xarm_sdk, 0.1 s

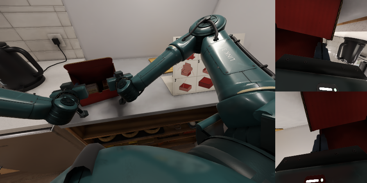R 527 -95 979, 95 1 -30, -2 100 -1, 2. L 527 100 980, 96 -1 -29, 1 100 0, 2. Base. Head -24 44. Camera 104 -33 1262, 66 -29 -69, -41 -91 0
right.set_servo_cartesian([527.0, -94.9, 979.4, -178.6, 72.7, -177.8])
right.set_gripper_position(16)
left.set_servo_cartesian([526.8, 99.9, 979.8, -179.7, 73.1, 179.8])
left.set_gripper_position(17)
base.move(0.0, 0.0, 0.0)
head.move(-23.9, 43.9)

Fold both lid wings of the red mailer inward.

right.set_servo_cartesian([528.3, -94.5, 980.4, -178.6, 72.7, -177.3])
right.set_gripper_position(124)
left.set_servo_cartesian([528.2, 97.9, 978.6, -178.9, 72.8, 179.9])
left.set_gripper_position(0)
base.move(0.0, -0.1, 0.0)
